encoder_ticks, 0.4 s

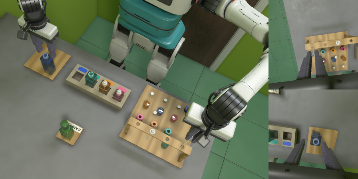R joints 88 49 -81 99 -90 97 -133, 476 -242 156, 0 1 -100, 6 -100 -1, 52. L joints 122 50 -118 74 -70 93 -157, 525 389 250, 0 0 -100, 6 -100 0, 11. Torso joints 379. Base. Camera 869 256 1008, -46 -13 -88, -49 86 13
3046,2600,1121,3172,1022,3146,530,52,3435,2621,700,2889,1247,3101,258,11,379,0,0,2048

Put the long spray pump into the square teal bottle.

3039,2611,1117,3169,1013,3139,515,52,3464,2562,745,2962,1284,3130,394,8,379,0,0,2048
